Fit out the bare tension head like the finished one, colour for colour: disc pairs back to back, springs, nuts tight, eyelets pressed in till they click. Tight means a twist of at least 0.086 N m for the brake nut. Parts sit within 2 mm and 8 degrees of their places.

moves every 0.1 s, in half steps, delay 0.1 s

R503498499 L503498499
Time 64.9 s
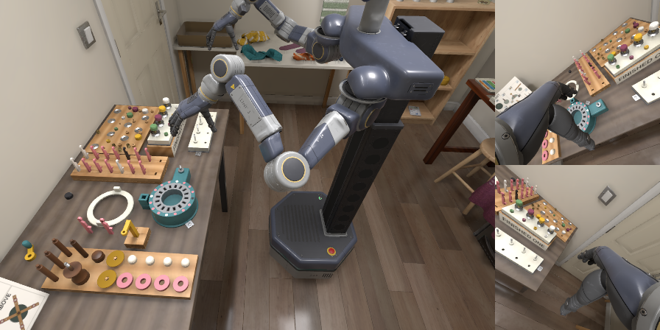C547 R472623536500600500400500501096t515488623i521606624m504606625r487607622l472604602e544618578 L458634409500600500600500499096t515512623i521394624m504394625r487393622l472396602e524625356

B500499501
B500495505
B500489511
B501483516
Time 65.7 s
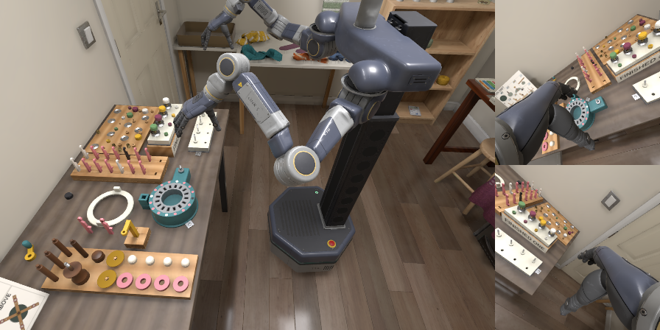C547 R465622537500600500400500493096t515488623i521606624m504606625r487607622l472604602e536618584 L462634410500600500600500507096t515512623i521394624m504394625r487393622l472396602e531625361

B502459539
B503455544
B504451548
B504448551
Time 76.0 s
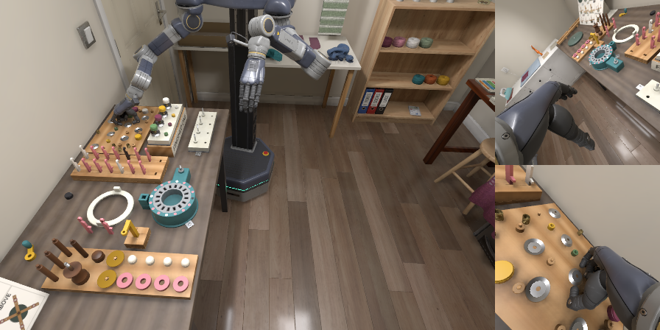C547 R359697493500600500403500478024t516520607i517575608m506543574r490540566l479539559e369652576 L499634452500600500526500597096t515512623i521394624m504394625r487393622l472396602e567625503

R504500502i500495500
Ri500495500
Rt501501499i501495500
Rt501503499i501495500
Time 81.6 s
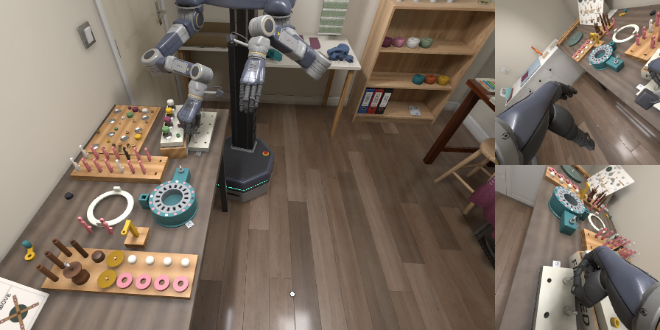C547 R443680460500600500451500413000t517539606i520551608m507544569r490541561l479540555e395639534 L499634452500600500526500597096t515512623i521394624m504394625r487393622l472396602e567625503

hold
hold
hold
hold
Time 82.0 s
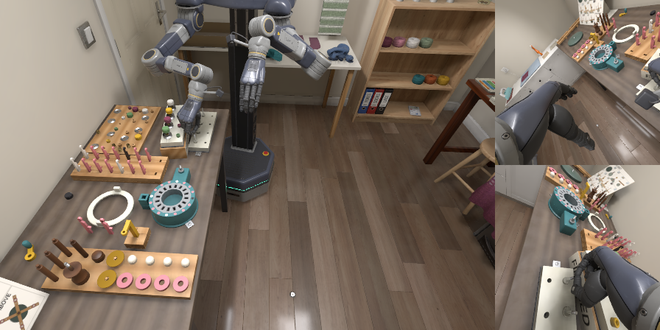C547 R443680460500600500451500413000t517539606i520551608m507544568r490541561l479540555e395639534 L499634452500600500526500597096t515512623i521394624m504394625r487393622l472396602e567625503

R501484503i500499499
R500466504t500501499
R503450511
R505444516
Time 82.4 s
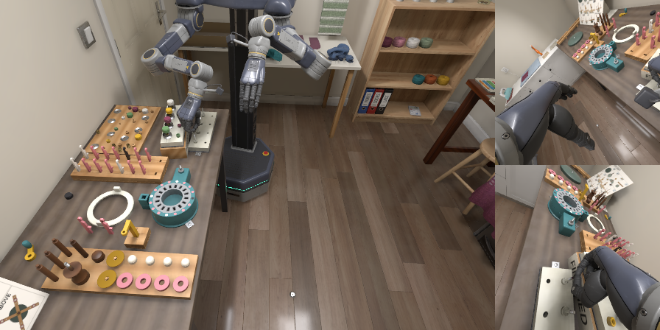C547 R443677461500600500451500413000t517539606i520551608m507544568r490541561l479540555e395638533 L499634452500600500526500597096t515512623i521394624m504394625r487393622l472396602e567625503

R506450517
R506464515i500498499e499480493
R503480511
hold
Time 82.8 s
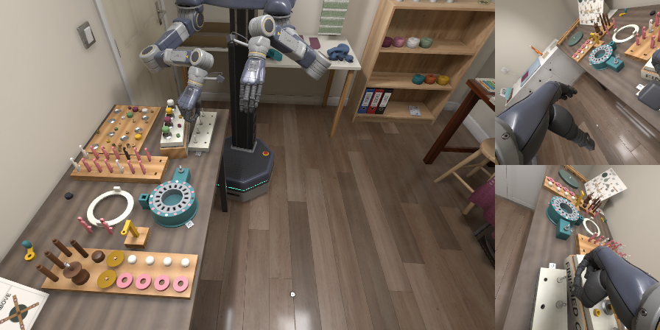C547 R445667464500600500451500413000t517539606i519551607m507544568r490541561l479540555e395634532 L499634452500600500526500597096t515512623i521394624m504394625r487393622l472396602e567625503

hold
hold
Rt501502499
hold
hold
R497500501
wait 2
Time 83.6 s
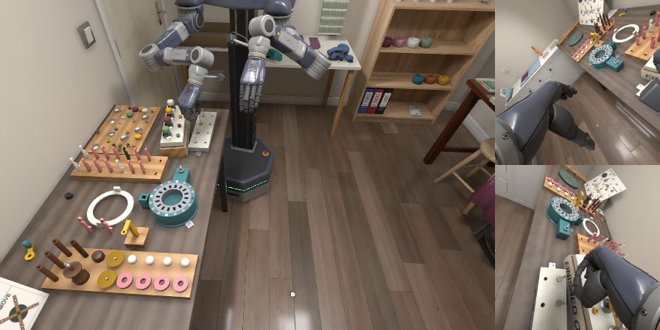C547 R445666464500600500451500413000t518539606i519551607m507543568r490541561l479540555e395633531 L499634452500600500526500597096t515512623i521394624m504394625r487393622l472396602e567625503

hold
Rt502501501i500502501m500500501
Rt522513501i497519511m499497514r500498506l500500501
Rt539527494i498557511m497521548r499504535l501498513
Rt540540482i505575497m496573553r494544558l494515542
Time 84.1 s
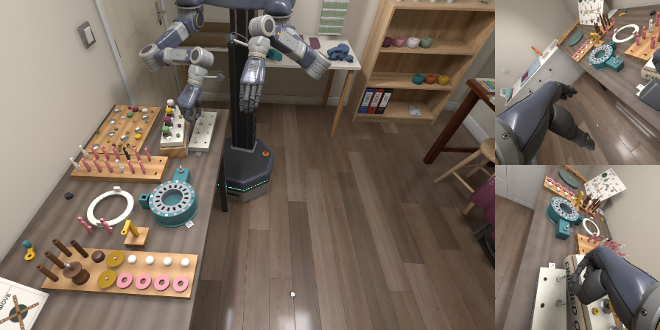C547 R445666464500600500451500413000t532546608i517564616m506541578r490539566l479540556e395633531 L499634452500600500526500597096t515512623i521394624m504394625r487393622l472396602e567625503

Rt522546472i509566479m499604519r491598533l484556544
Rt498541471i508532482m501581488r492593502l480581514
Rt492524482i504511490r499556477l485561491
R500498504t493509493i501498502m500508494r501517486l495521490
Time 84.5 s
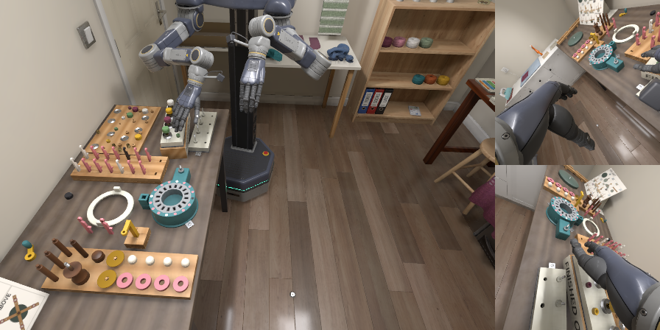C547 R445666464500600500451500413028t562598577i525639602m504643611r481634608l461606599e395633531 L499634452500600500526500597096t515512623i521394624m504394625r487393622l472396602e567625503

Rt499493505i494478517m499480512r502496503l498503497
Rt495477512i491445527m499432515r503452520l502484508
Rt484463512i493423519m501405481r506410500l512444506
Rt471456502i498434505m503427454r506414460l518427477
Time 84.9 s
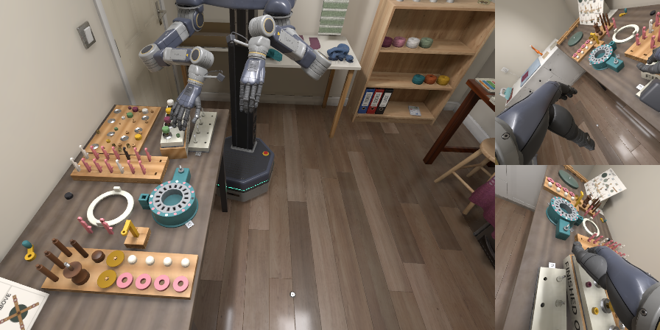C547 R445666464500600500451500413000t553588585i518601626m503596625r484608619l460604598e395633531 L499634452500600500526500597096t515512623i521394624m504394625r487393622l472396602e567625503

Rt473465496i501464497m502469459r504453451l514447460
Rt483479495m501494483r502489470l509482465
Rt491490498i500497499m500498493
Rt496498497m500499495r500500494l501500495
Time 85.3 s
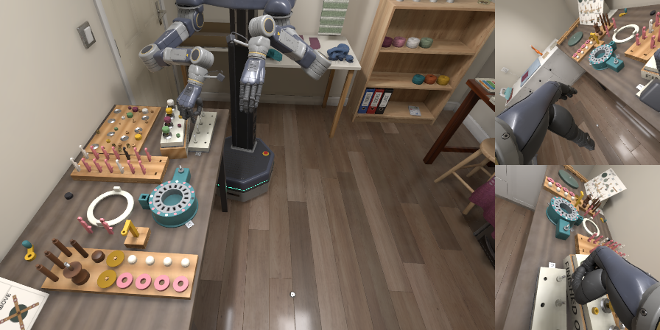C547 R445666464500600500451500413000t525546584i517551626m506544579r490540571l477538563e395633531 L499634452500600500526500597096t515512623i521394624m504394625r487393622l472396602e567625503

R496500503502494505500t499499498m500500496
R494504503505484516500t498499498
R493506505506476522500
R492506507507474524500
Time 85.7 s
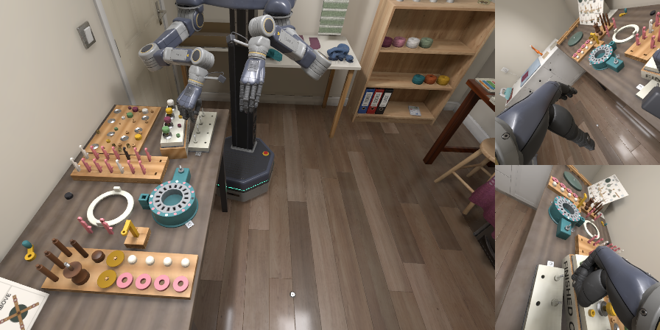C547 R444667464492600502458498409000t522544581i517548625m506544574r490540566l478538560e395632531 L499634452500600500526500597096t515512623i521394624m504394625r487393622l472396602e567625503

R492506507507474524500
R493508508505474523500
R493510508506474522500
R493510505508476523500e496484498
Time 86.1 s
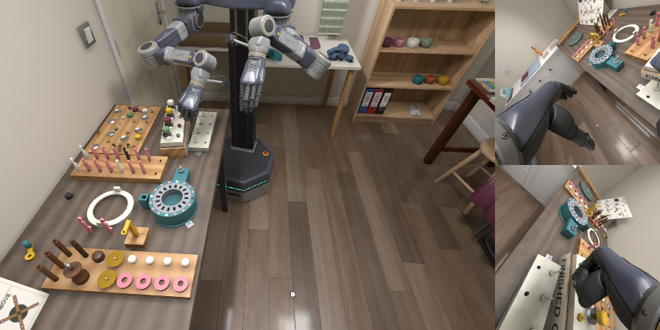C547 R441669465473596503478497403000t521544581i517548625m506544574r490540566l478538560e394630531 L499634452500600500526500597096t515512623i521394624m504394625r487393622l472396602e567625503

R494514506506476522500e499486497
R493520508505478521500e501494498
R492532507504486514500
R494548503502494505500
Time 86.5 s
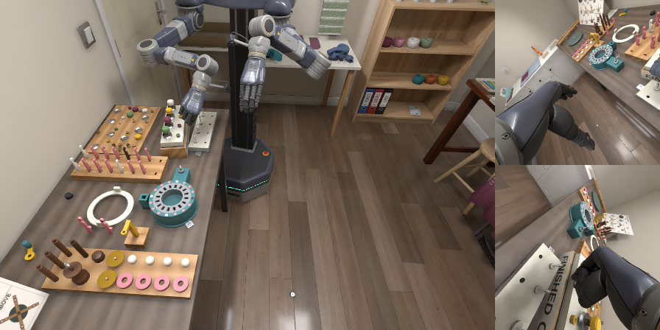C547 R439672466458591502495500400000t521544581i517548625m506544574r490540566l478538560e394627530 L499634452500600500526500597096t515512623i521394624m504394625r487393622l472396602e567625503

R496556503
R498552504
R494536503
R485516506e489502508
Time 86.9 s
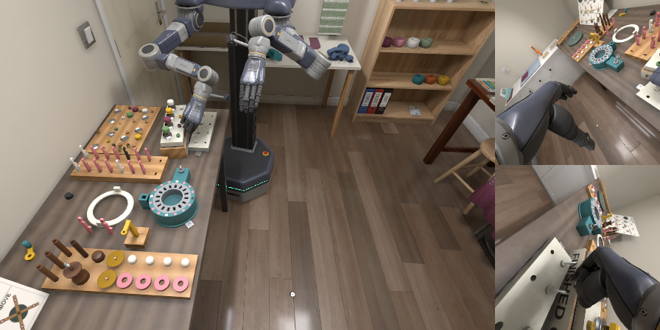C547 R439684466456590502496500400000t521544581i517548625m506544574r490540566l478538560e394633532 L499634452500600500526500597096t515512623i521394624m504394625r487393622l472396602e567625503

R478502506
R477496505
R474498506i500499500
R469500506
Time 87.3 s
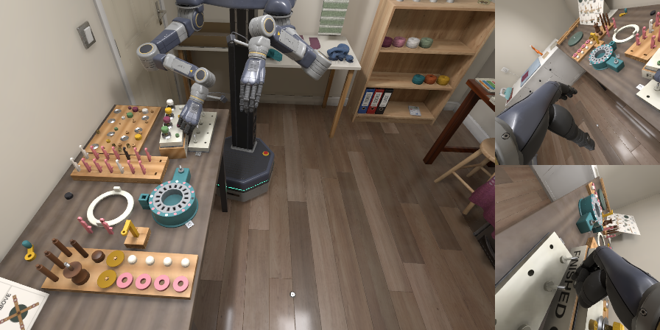C547 R435685467457590501497500400000t521544581i517548624m506544574r490540566l478538560e391633534 L499634452500600500526500597096t515512623i521394624m504394625r487393622l472396602e567625503

R469500506
R471498507i500501500
R469498506
R469498506
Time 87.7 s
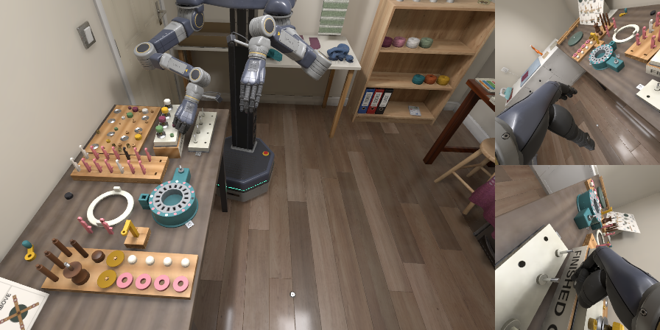C547 R430685468457590501497500400000t521544581i518546624m506544574r490540566l478538560e387634537 L499634452500600500526500597096t515512623i521394624m504394625r487393622l472396602e567625503

R474498506i499502501
hold
Ri499503501
Ri499503501
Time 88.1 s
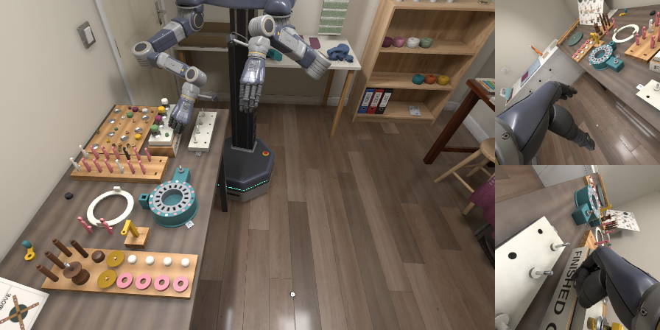C547 R426685468457590502496500400000t521544581i517547624m506544574r490540566l478538560e384634539 L499634452500600500526500597096t515512623i521394624m504394625r487393622l472396602e567625503

hold
R506490501
R522474498i499502501
R530448499i499500500e518472476
R526420498i500499500e513454475
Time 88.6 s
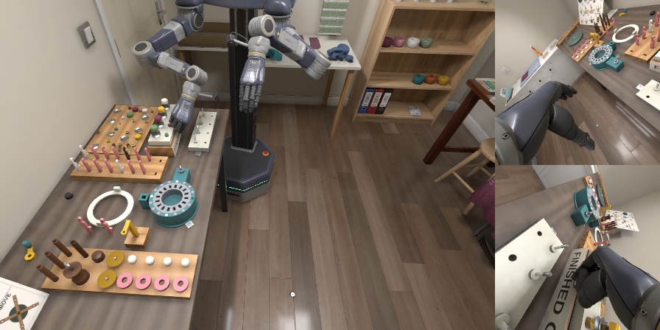C547 R428682468457590502496500400000t521544581i517549625m506544574r490540566l478538560e385633537 L499634452500600500526500597096t515512623i521394624m504394625r487393622l472396602e567625503

R522414498499506493500
R516432500496514482500
R511448501494520474500
R511452501493522471500
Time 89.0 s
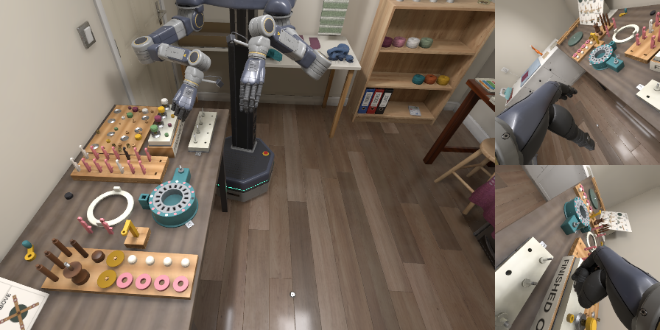C547 R433666467462593503491499400000t521544581i517548625m506544574r490540566l478538560e388626534 L499634452500600500526500597096t515512623i521394624m504394625r487393622l472396602e567625503

R515454501493522471500
R518456501493522471500
R520458502493522471500e507498495
R521460500495522472500e508494493
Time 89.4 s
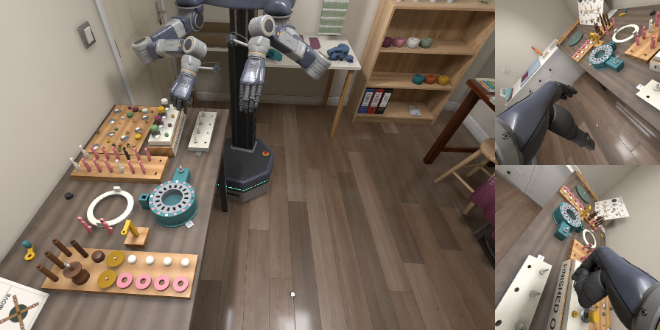C547 R437657467484599502474498403000t521544581i517548625m506544574r490540566l478538560e388626533 L499634452500600500526500597096t515512623i521394624m504394625r487393622l472396602e567625503

R517468502495518479500
R508484502497508489500
hold
hold
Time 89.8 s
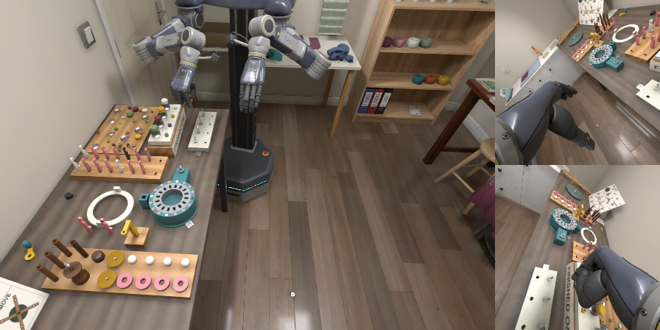C547 R442650467500600500462500407000t521544581i517548625m506544574r490540566l478538560e389625533 L499634452500600500526500597096t515512623i521394624m504394625r487393622l472396602e567625503

hold
Rt500500507i499508502
Rt498492529i498522504
Rt496468542i498541502
Rt495450533i499547497l501501500
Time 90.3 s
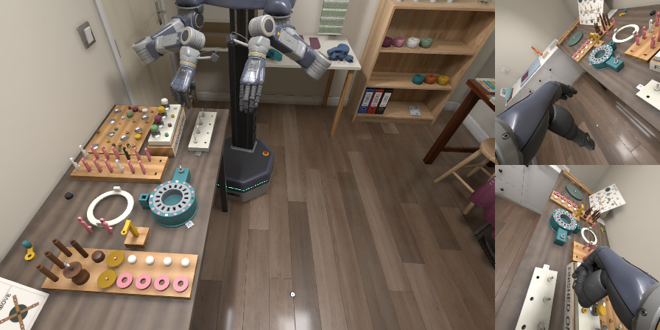C547 R441650467500600500462500407000t520543592i516558627m506544574r490540566l478538560e389625533 L499634452500600500526500597096t515512623i521394624m504394625r487393622l472396602e567625503

Rt497456513
Rt499477500i501517496
Rt499489497
hold
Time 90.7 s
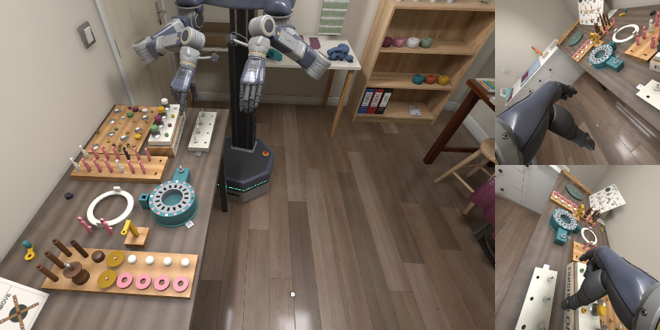C547 R441650467500600500462500407065t516494624i515604624m506544574r490540566l478539560e389625533 L499634452500600500526500597096t515512623i521394624m504394625r487393622l472396602e567625503

hold
B500502500
B500509502
B500520506
